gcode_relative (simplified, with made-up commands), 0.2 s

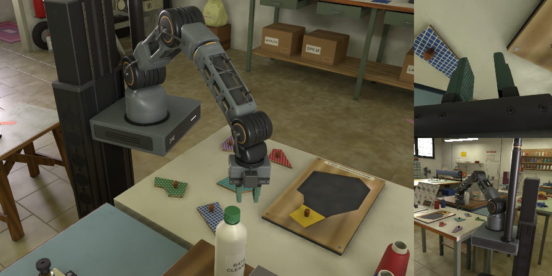R 517 -289 69, 0 3 -100, 92 40 1, 30. Base. Camera 723 -1049 677, -33 80 -50, 92 39 1

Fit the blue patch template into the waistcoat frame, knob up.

G91 G1 X-38.8 Y-10.7 Z-0.8 A2.4 B1.0 C-3.1 S30.5
